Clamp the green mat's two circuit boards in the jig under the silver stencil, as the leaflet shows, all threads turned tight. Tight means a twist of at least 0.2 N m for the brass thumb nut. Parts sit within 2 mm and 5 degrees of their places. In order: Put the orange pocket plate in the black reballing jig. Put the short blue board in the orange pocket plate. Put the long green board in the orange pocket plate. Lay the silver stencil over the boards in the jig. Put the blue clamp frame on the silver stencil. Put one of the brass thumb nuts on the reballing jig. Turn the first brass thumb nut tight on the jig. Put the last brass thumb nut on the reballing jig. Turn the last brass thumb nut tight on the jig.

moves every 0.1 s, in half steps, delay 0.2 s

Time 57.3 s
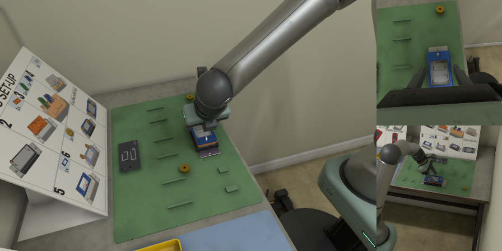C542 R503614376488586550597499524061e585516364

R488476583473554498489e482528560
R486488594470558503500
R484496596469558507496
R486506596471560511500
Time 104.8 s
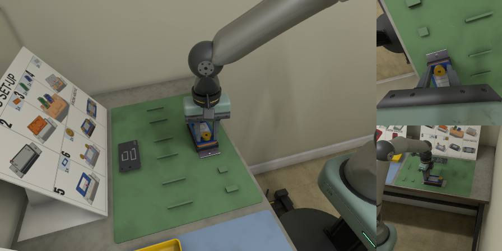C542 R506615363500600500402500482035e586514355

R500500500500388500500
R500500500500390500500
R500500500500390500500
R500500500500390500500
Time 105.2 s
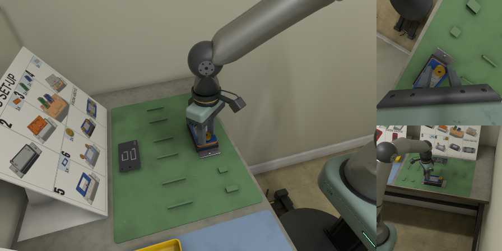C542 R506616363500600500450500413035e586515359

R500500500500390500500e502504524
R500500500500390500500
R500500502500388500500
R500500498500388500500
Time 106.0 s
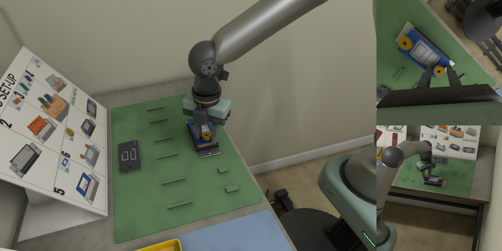C542 R506615363500600500593500463035e587516369

R500500500500390500500e501516540
R500500500500388500500
R500500500500390500500
R500500500500390500500
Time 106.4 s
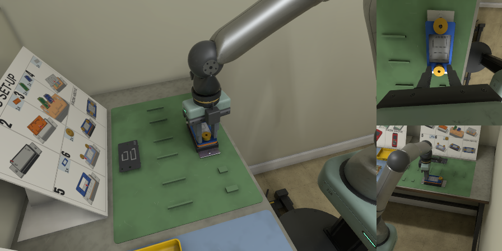C542 R506615363500600500589500546035e588519376

R500502500500398500500
R500502500500438500500e499518533
R500500500500480500500
hold
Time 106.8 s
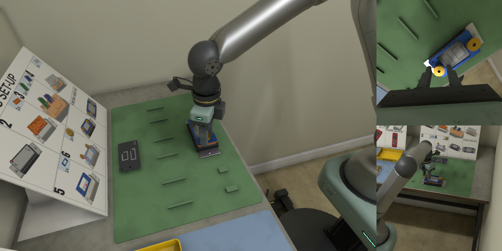C542 R506616363500600500530500595035e587524386

R500500500500500500500
hold
R500500500500508500479
R500500500500550500500
R500500500500594500500
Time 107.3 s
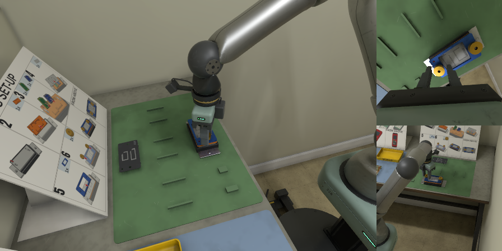C542 R506615363500600500526500597035e587525388

R500500500500612500500
R500500500500616500500
R500500500500616500500
R500500500500616500500e500486464
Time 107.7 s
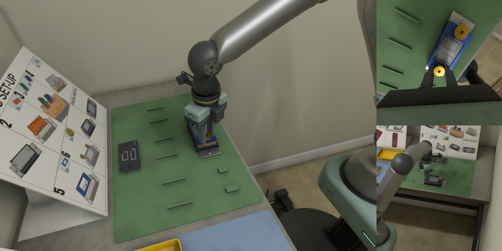C542 R506616363500600500576500565025e587521380

R500500500502616500500
R500500502502614500500
R500500502500614500500
R502500500500616500500
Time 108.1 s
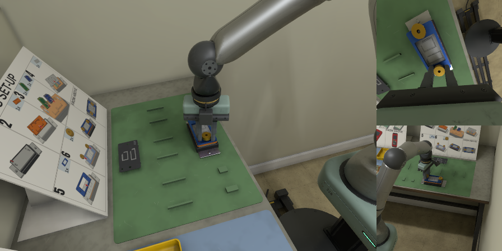C542 R506616363500600500598500480025e587517371

R502500500500616500500e498494478
R502500500500616500500
R502500500500616500500
R502500500500614500500
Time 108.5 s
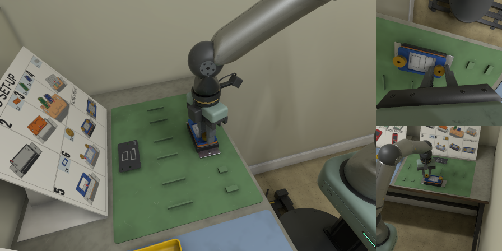C542 R506616363500600500546500411025e587515364

R502500500500614500500
R502500500500616498500
R502500500500616498500e498500490
R502498500500616500500
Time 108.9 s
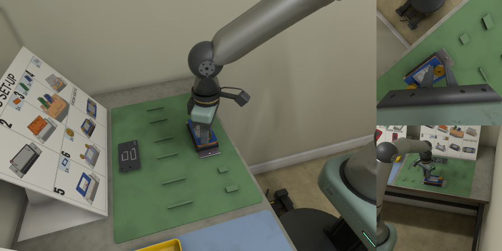C542 R506616363500600500459500409025e586514359

R502498500500614500500
R502498500500614500500
R502498500500616500500
R502498500500616500500
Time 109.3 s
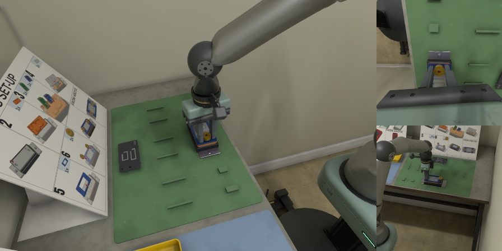C542 R506616363500600500403500475025e586514356

R500498500500616500500
R500498500500614500500
R500498500500614500500e501498492
R500498500500608500500
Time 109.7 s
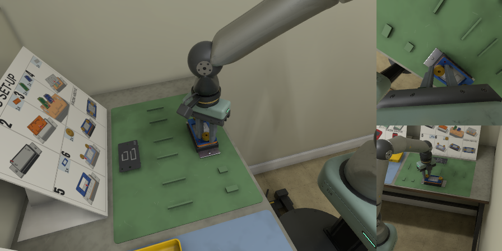C542 R506616363500600500420500560025e585514352

R500498500500566500500
R500498500500522500500
hold
hold
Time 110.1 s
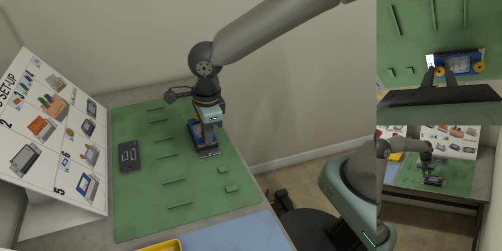C542 R506616363500600500480500598025e585514350

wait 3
R500496500
hold
hold
R500496500500450500510
R500496500500400500500
R500498500500386500500
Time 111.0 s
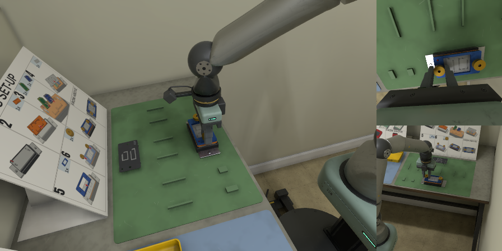C542 R506616363500600500476500597026e585514350

R500500500500386500500
R502500500500384500500e503502520
R502500500500384500500
R500502502500384500500
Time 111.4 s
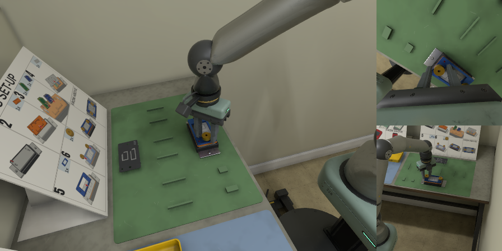C542 R506615363500600500410500543035e585514352

R500502500500384500500
R500500500500386500500
R500500500500384500500
R500500500500384500500e502504522
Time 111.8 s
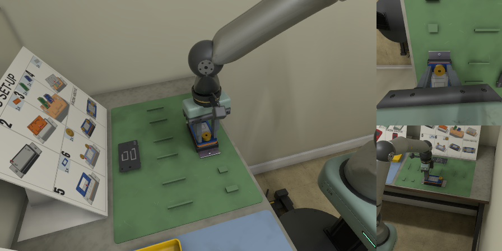C542 R506615363500600500410500456035e586514356

R500500500500384500500
R500500500502384500500
R500500498502384500500
R500500500500386500500
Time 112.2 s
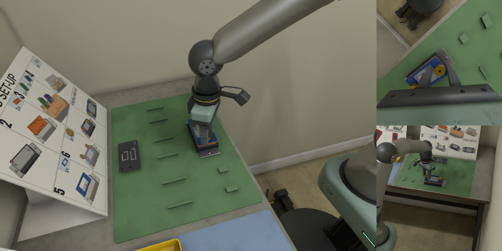C542 R506615363500600500478500402035e587515360

R500500502500386498500e501506528
R500500500500384500500
R500500500500384500500
R500500500500384500500
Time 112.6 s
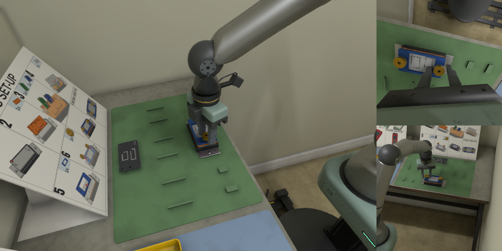C542 R506615363500600500562500422035e587516364

R498500500500384500500e502510534
R500498500500386500500
R500500500500386500500
R500500500500384500500e501518542
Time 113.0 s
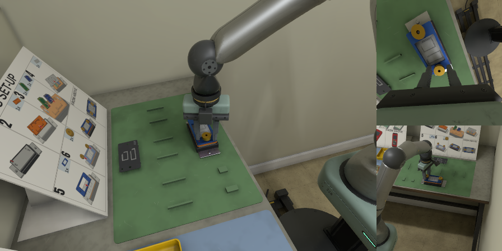C542 R506615363500600500600500500035e587517371

R500500500500384500500
R500500500500384500500
R500500500500394500500
R500500500500436500500
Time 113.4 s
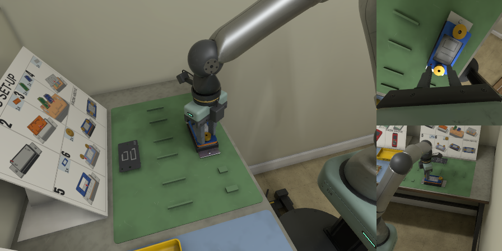C542 R506615363500600500562500578035e588521380

R500500500500478500500
hold
hold
hold
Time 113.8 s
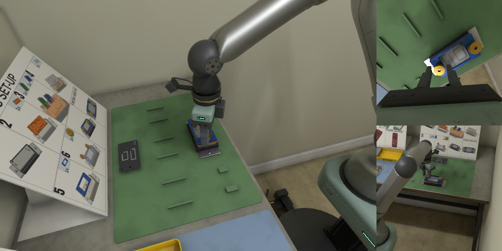C542 R506615363500600500526500597035e588524386

hold
R500502500
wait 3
R500500500500550500479
R500500500500600500500e502480463
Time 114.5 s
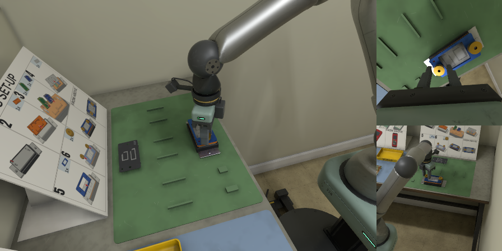C542 R506615363500600500527500596035e587524386

R500500498500614500500
R500500500500614500500
R500500500500616500500
R500500500500616500500
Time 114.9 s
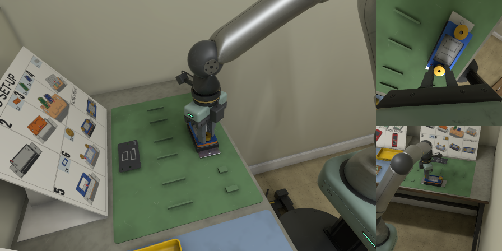C542 R506615363500600500577500564024e587521379

R500500500502616500500
R500500500502616500500
R500500500500614500500e498492476
R500500500500614500500
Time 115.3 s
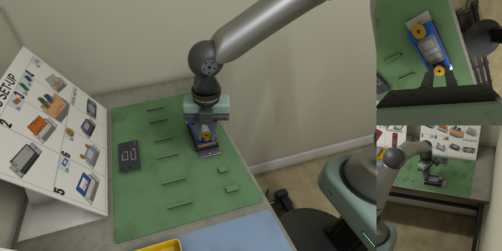C542 R506615363500600500598500480024e587517369

R500498500500616500500
R500498500500616500500
R500498500500616500500
R500498500500616500500e500498486
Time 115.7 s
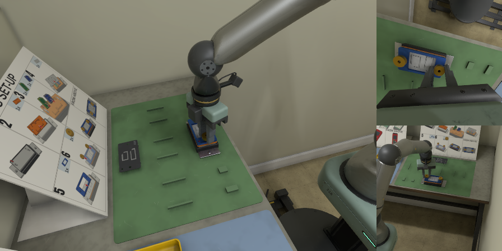C542 R506615363500600500546500411024e587515364

R500498500500616500500
R500498500500614500500
R500498500500614500500
R500498500500616500500
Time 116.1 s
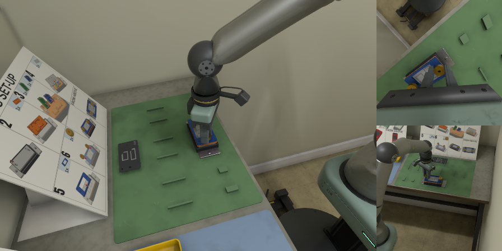C542 R506615363500600500459500409024e586515359

R500498500500616500500
R500498500500616500500
R500498500500616500500
R500498500500616500500e501498492
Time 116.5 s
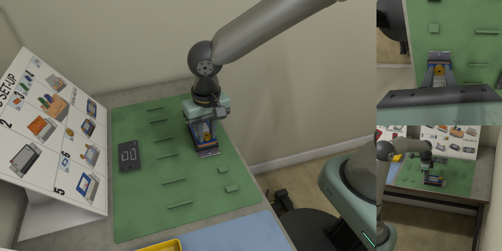C542 R506615363500600500403500475024e586514355

R500498500500616500500
R500498500500616500500
R500498500500616500500
R500498500500606500500
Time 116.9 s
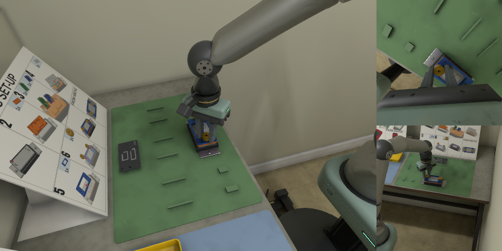C542 R506615363500600500420500560024e585514353

R500498500500566500500
hold
hold
R500498500500500500500
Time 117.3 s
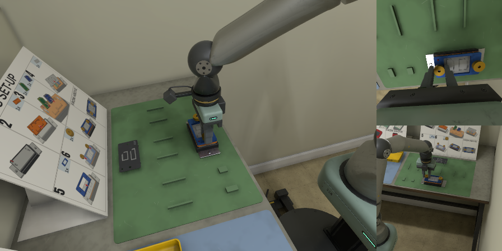C542 R506615363500600500480500598024e585514350

R500498500500492500511
R500498500500452500500
R502498500500408500500
R502500500500392500500e503500518
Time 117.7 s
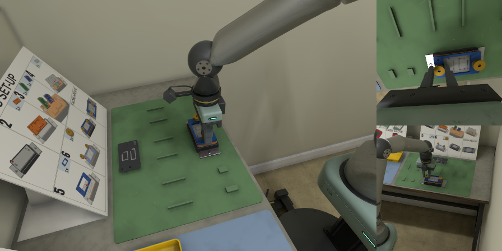C542 R506615363500600500479500598036e585514350

R500500500500388500500
R500502502500388500500
R500502500500388500500
R500500500500386500500
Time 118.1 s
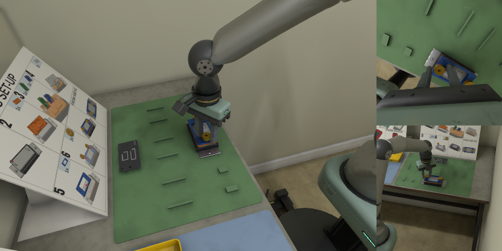C542 R506615363500600500416500555035e585514353

R500500500500388500500
R500500500500388500500e501504520
R500500500500388500500
R500500500500388500500
